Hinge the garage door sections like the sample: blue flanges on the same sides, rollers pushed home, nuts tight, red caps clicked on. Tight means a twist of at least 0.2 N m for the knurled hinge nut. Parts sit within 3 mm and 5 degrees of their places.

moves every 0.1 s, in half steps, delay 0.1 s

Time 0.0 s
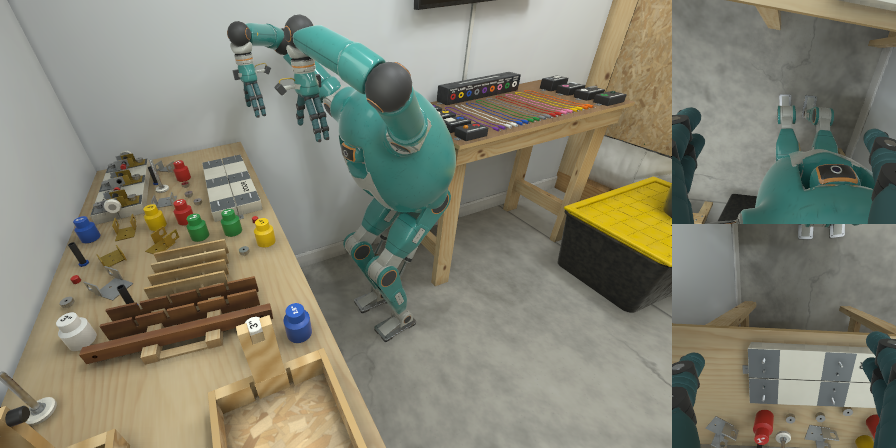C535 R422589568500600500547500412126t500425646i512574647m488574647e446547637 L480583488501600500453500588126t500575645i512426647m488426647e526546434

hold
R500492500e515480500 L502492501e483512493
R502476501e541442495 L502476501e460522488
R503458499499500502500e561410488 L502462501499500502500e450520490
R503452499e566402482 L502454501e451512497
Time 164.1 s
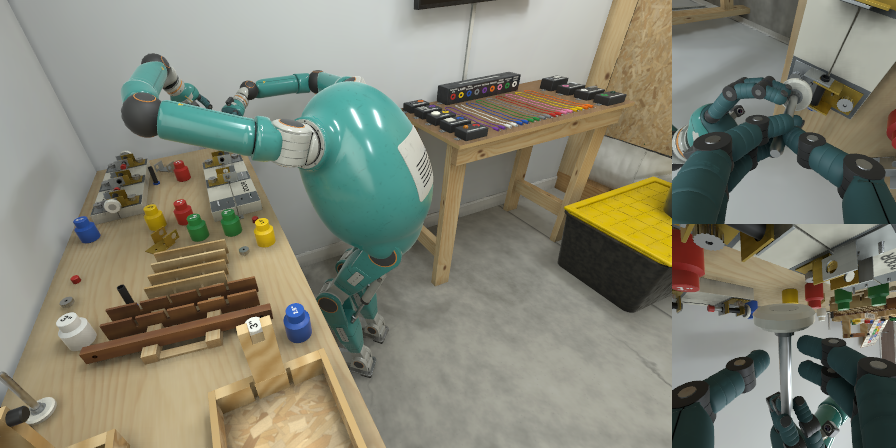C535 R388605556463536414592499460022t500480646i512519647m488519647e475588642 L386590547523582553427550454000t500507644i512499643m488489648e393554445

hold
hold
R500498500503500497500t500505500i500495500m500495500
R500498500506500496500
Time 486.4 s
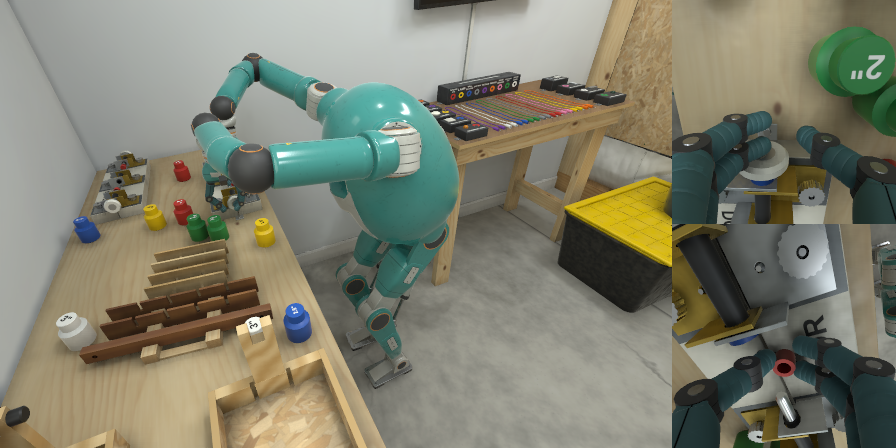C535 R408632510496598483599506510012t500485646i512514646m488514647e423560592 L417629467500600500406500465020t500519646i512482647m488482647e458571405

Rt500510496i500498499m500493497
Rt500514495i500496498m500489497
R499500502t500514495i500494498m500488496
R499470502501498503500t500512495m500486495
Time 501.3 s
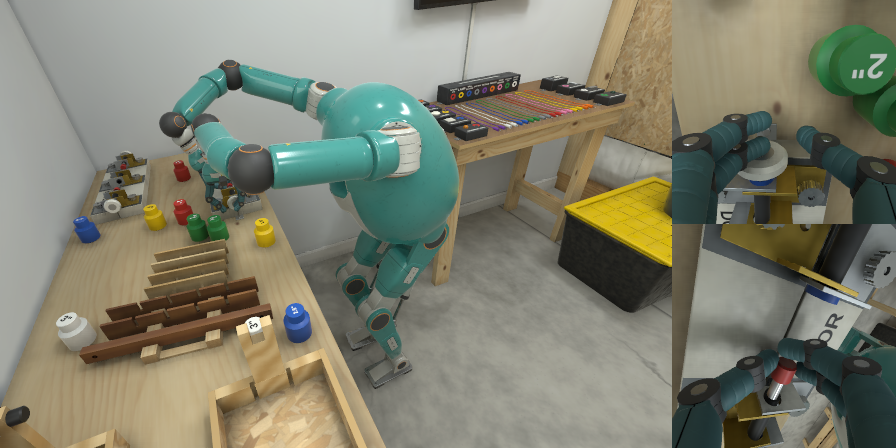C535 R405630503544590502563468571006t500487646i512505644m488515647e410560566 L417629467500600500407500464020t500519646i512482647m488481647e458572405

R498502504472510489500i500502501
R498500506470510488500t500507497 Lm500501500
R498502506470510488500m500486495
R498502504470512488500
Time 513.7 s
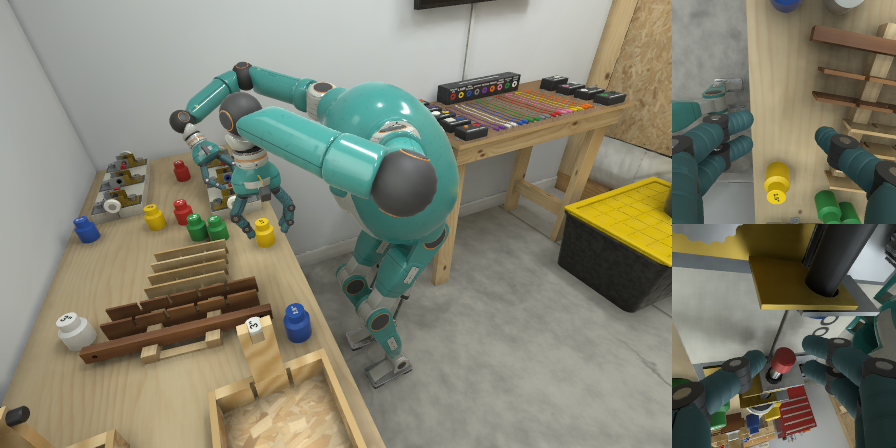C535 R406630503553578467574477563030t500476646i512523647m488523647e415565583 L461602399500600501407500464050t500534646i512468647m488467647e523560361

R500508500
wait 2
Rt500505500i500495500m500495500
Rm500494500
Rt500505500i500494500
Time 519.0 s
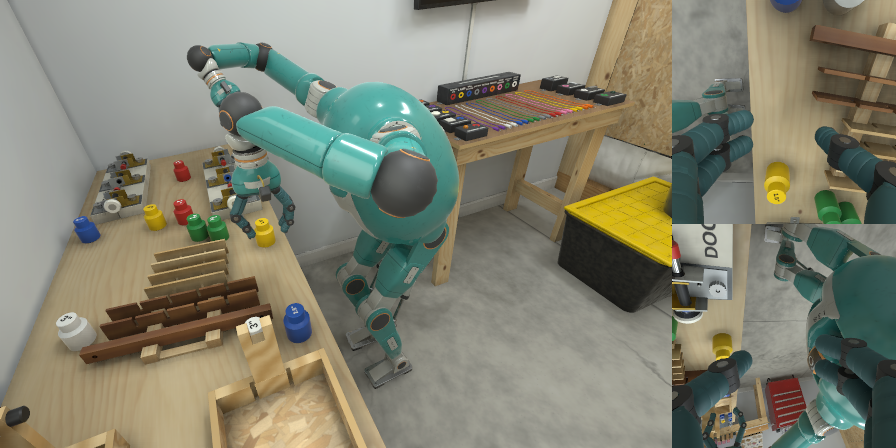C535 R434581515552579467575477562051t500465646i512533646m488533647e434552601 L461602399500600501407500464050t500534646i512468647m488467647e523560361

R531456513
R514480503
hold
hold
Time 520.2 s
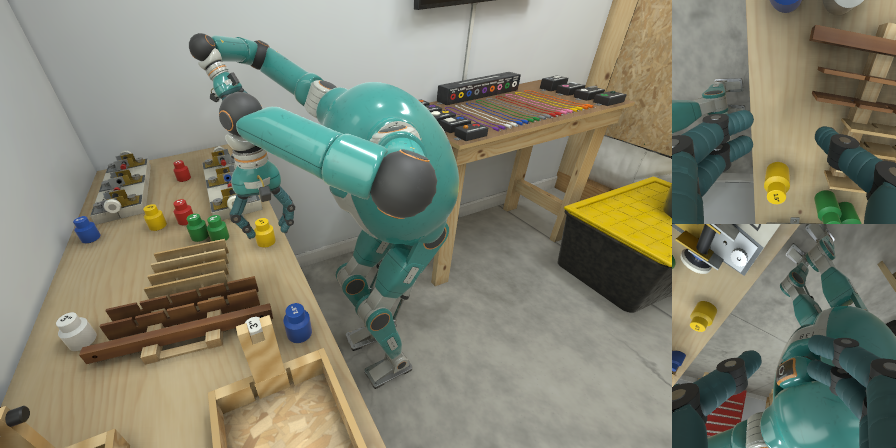C535 R429586508542587475527514595034t500474645i512525646m488525646e427550592 L461602399500600500407500464050t500534646i512468647m488467647e523560361

R471534471482442529500i500498500m500498500
R471534471483440530500i500497500m500498500
R473534472486438529500t500503499m500497499
R473534472487438527500t500501500m500499500e478502465
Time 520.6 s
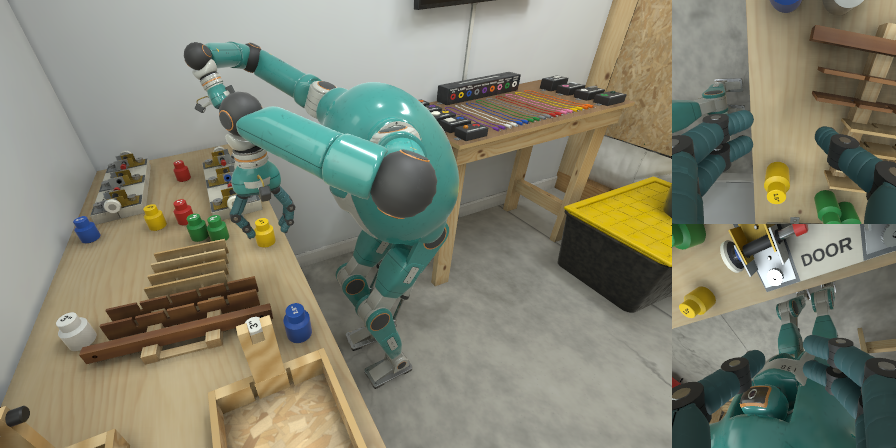C535 R423593502532593481478527594029t500477645i512523646m488522647e421552585 L461602399500600500407500464050t500534646i512468647m488467647e523560361

R473534472488438525500
R473534472490438524500
R474534470490436524500
R472534469493436523500
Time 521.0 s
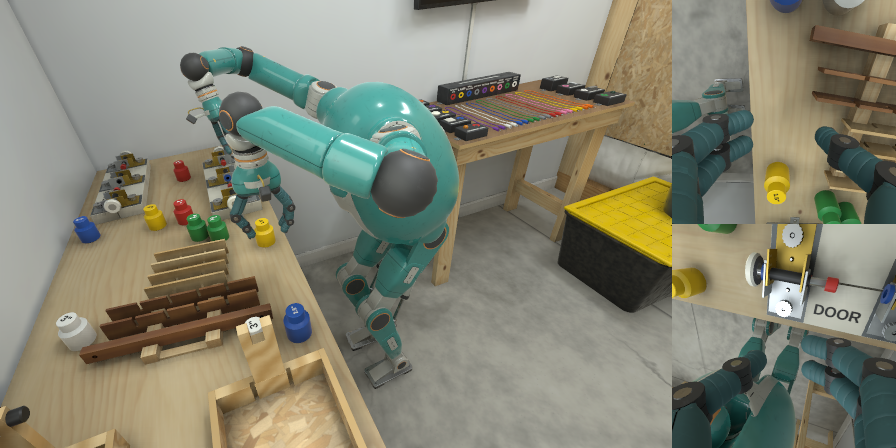C535 R417600497524596486439526575028t500477645i512522646m488522647e416554577 L461602399500600500407500464050t500534646i512468647m488467647e523560361

R471534471495436522500e480512464
R473534472496436520500e483510463
R473534472496434520500e483514463
R473534472499434519500e484514461
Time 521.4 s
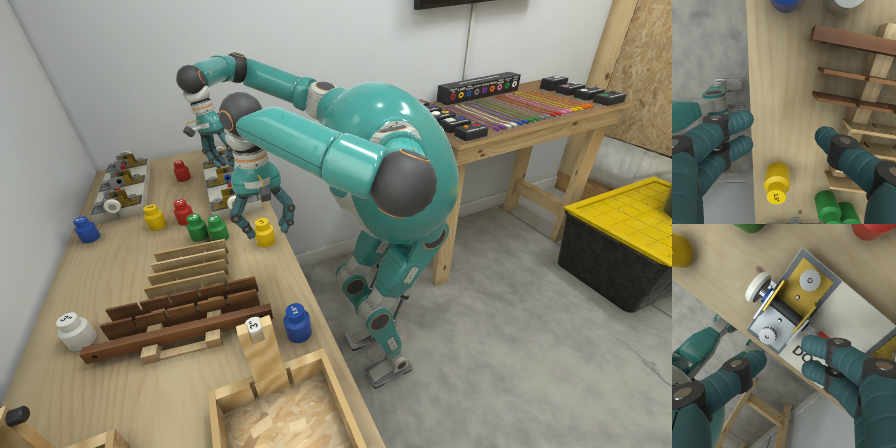C535 R410608490513599492406515529028t500477645i512522646m488522647e412557568 L461602399500600500407500464050t500534646i512468647m488467647e523560361

R475534472501434518500
R475536472504434517500
R476538475504436517500
R481544479504444512500
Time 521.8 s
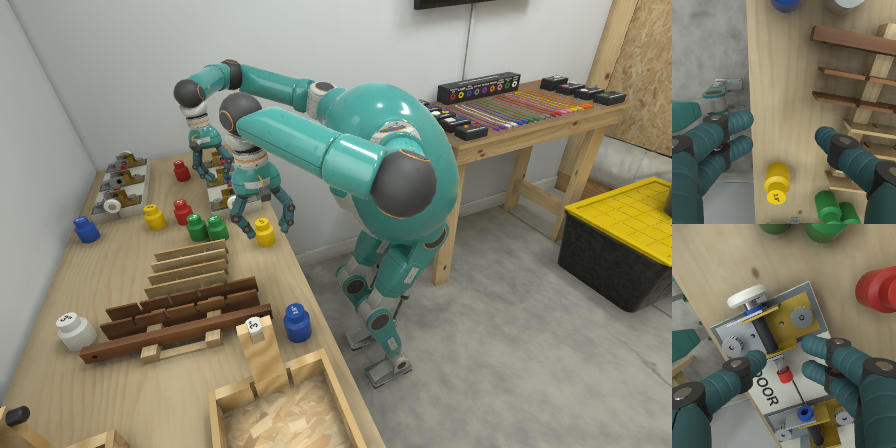C535 R405615485505600498401504487028t500477645i512522646m488522647e409561559 L461602399500600500407500464050t500534646i512468647m488467647e523560361

R486546486503458508500
R492532492502476505500
hold
hold
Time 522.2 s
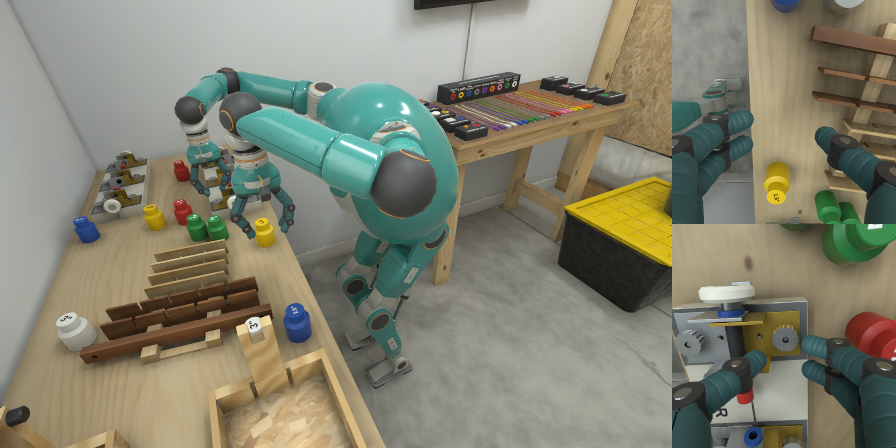C535 R402623482499600500408500461028t500477645i512522646m488522647e407564556 L461602399500600501407500464050t500534646i512468647m488467647e523560361

hold
R501510498
R501520498t500505499i500496499m500496499
R501524498t500501500i500500501m500499500e499504497
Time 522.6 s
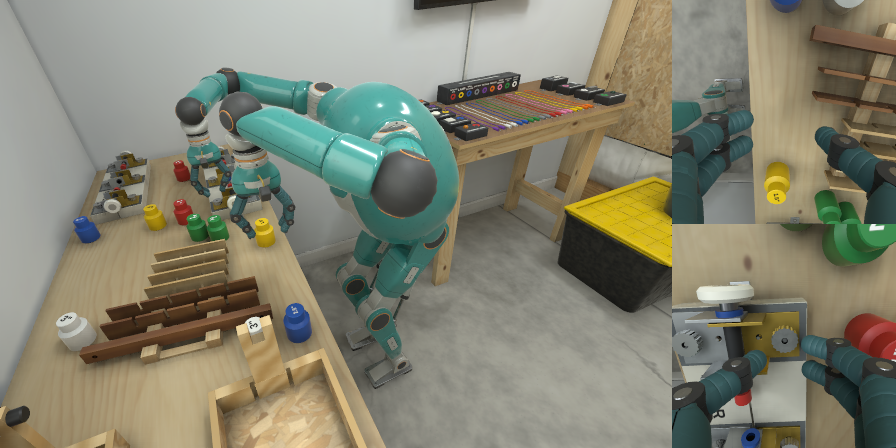C535 R402624482499600500408499462028t500477645i512522646m488522647e407565556 L461602399500600501407500464050t500534646i512468647m488467647e523560361

R499520497t500507498i500495499m500494499
R501518498498500499500t500498501i500501501m500501501
R501518498499498497500
R500514500500488500500
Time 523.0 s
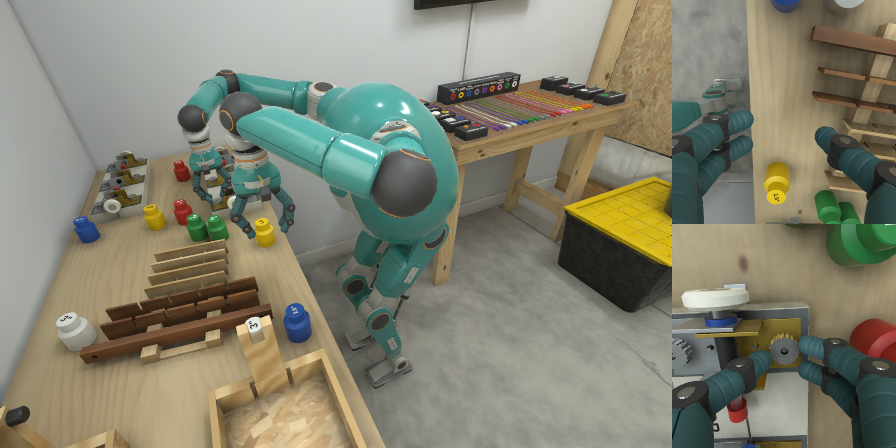C535 R402629481500600500408500461023t500480645i512520647m488520647e407566556 L461602399500600501407500464050t500534646i512468647m488467647e523560361

R499514502500476500500i500501500m500501500
R499510502500458500500
R497506503500448500500
R499504502500462500500
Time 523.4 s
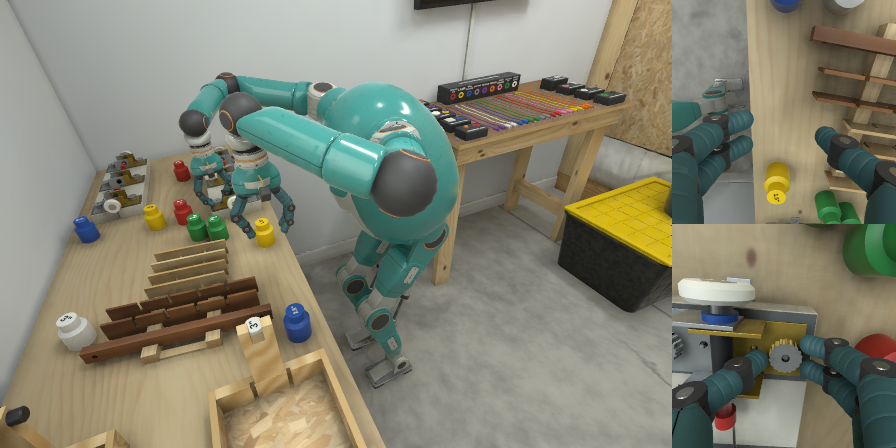C535 R402631482500600500422500437026t500478646i512521647m488521647e406568556 L461602399500600501407500464050t500534646i512468647m488467647e523560361

hold
R500500500
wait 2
Rt500506500i500495500m500495500
hold
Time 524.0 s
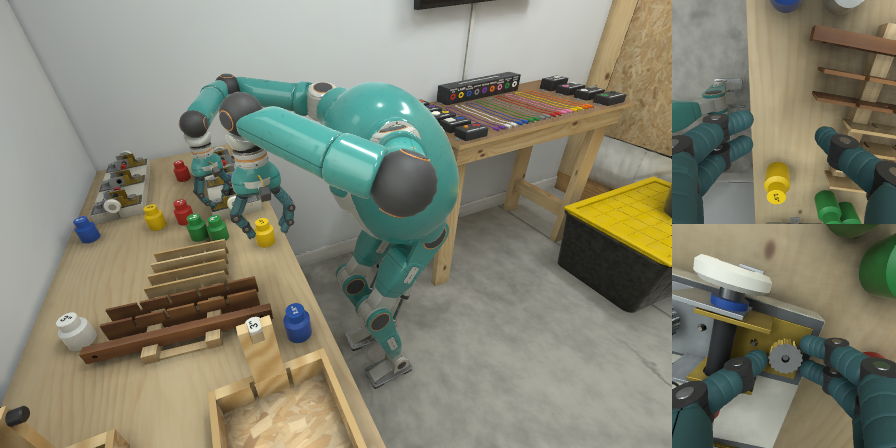C535 R402631482500600500426500433024t500479646i512520647m488520647e406569556 L461602399500600501407500464050t500534646i512468647m488467647e523560361

Rt500506500i500495500m500495500
Rt500501500i500499500m500495500
Rt500513495i500490497m500492497
Rt500529485i500477490m500480491
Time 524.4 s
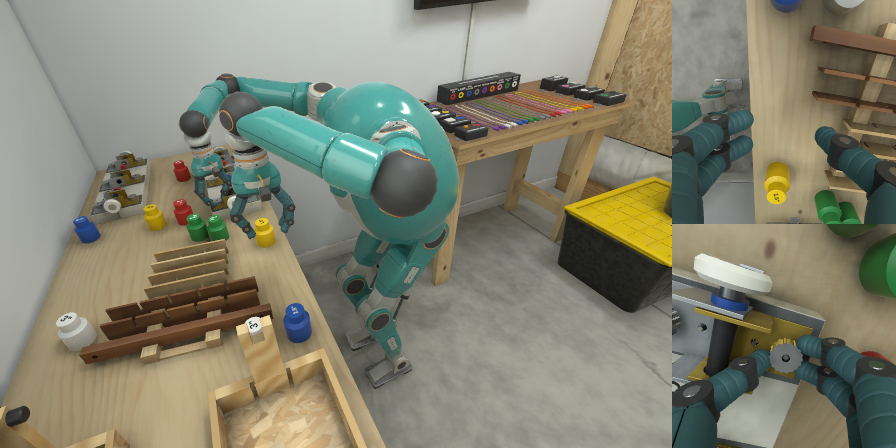C535 R402632482500600500426500433016t500483646i512518647m488514646e406568556 L461602399500600501407500464050t500534646i512468647m488467647e523560361

Rt500541472i500466482m500470483
Rt500539474i500468483m500472485
Rt500534479i500470485m500476488
Rt500536476i500467483m500475487
Rt500539472i500464480m500472484
Rt500540472
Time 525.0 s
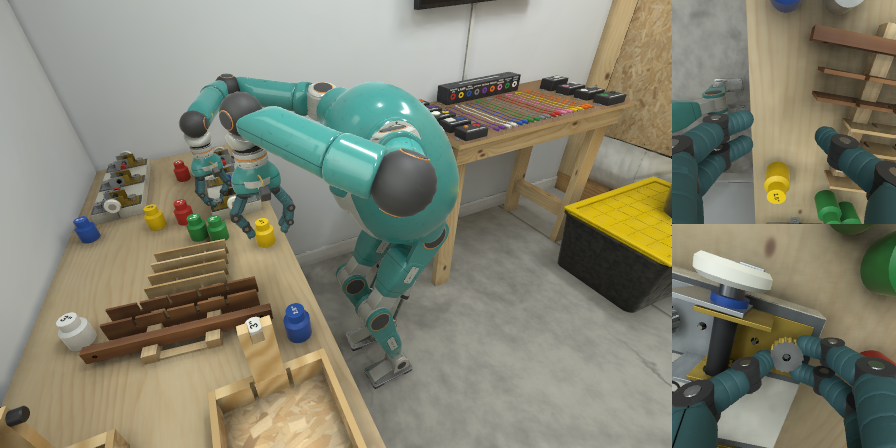C535 R402632482500600500426500433012t500485645i512518647m488510645e406569557 L461602399500600501407500464050t500534646i512468647m488467647e523560361

hold
Ri500463479m500475486
R502498496500502500500
R502498496500514500500
R502498496498526499500m500477487
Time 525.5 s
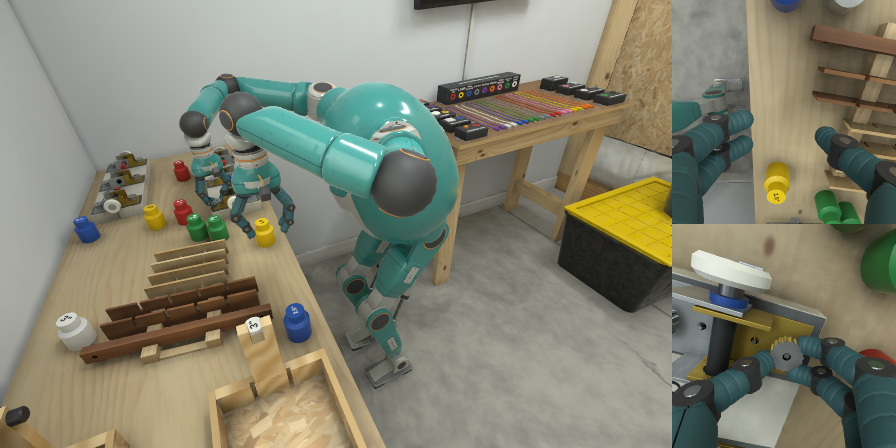C535 R402632482500600500424500435011t500485645i512518647m488508644e406568556 L461602399500600500407500464050t500534646i512468647m488467647e523560361

R502498494498534499500
R502498494500536500500e501492498
R502498494500536500500m500479488
R502498494500534500500
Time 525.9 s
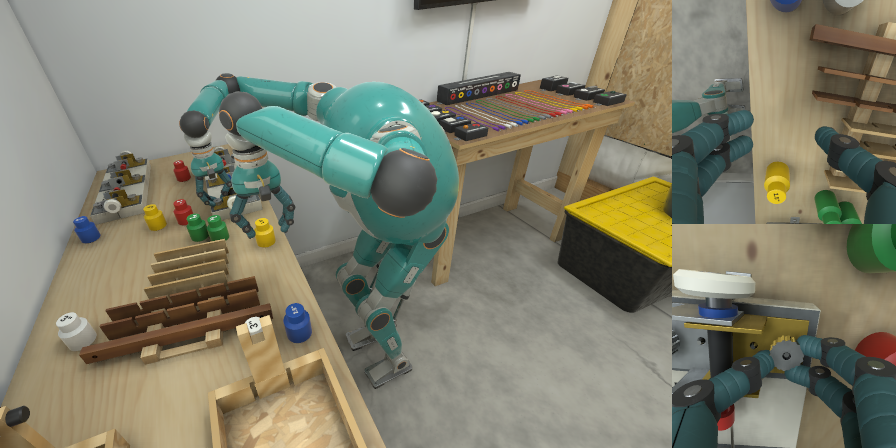C535 R402632483500600500411500455011t500485645i512518647m488508644e407568557 L461602399500600500407500464050t500534646i512468647m488467647e523560361

R500500500500490500500
hold
hold
Ri500461478m500479489
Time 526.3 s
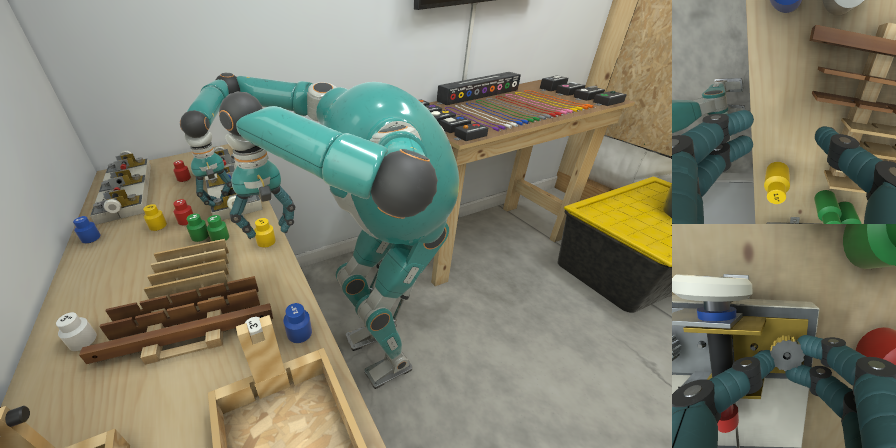C535 R402632483500600500412500452011t500485644i512519647m488508644e407568557 L461602399500600501407500464050t500534646i512468647m488467647e523560361

hold
Rt500526486i500475489m500487494
Rt500505498i500495499m500498499
Rt500499500i500501500m500501500
Rt500498500i500502500m500502500
R501500498t500497500i500503500m500503500
Rt500495500i500505500m500509501
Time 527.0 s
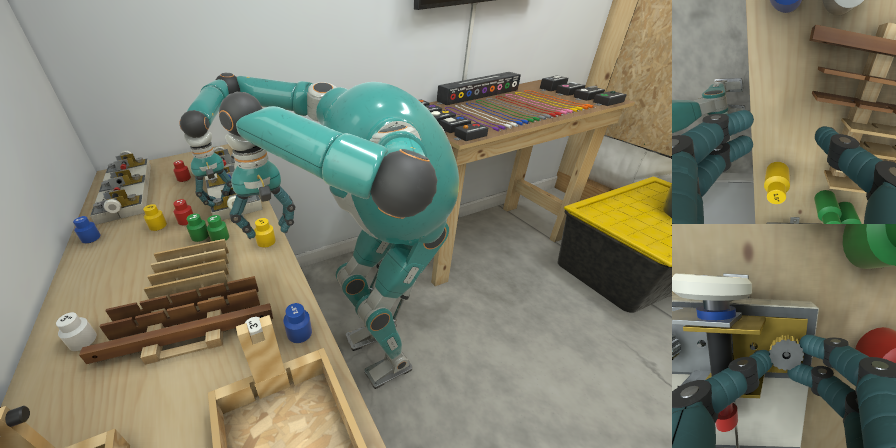C535 R402632483500600500412500453018t500481645i512522647m488511644e407568557 L461602399500600501407500464050t500534646i512468647m488467647e523560361

Rt500484500i500514499m500522501
Rt500485500i500511499m500526501
Rt500485501m500518501
Rt500488501m500506501
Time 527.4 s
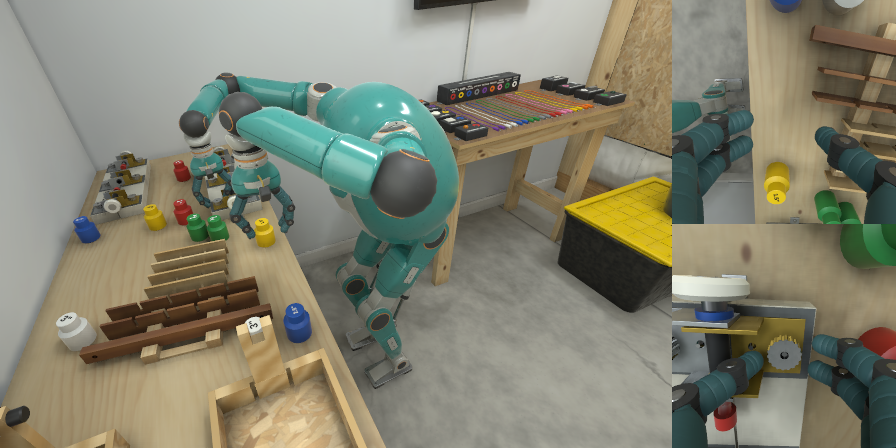C535 R402632482500600500412500453046t500470645i512533646m488534646e407568557 L461602399500600501407500464050t500534646i512468647m488467647e523560361

hold
Rt500493501
Rt500493501
Rt500492501
R504488502
R504456502t500491501
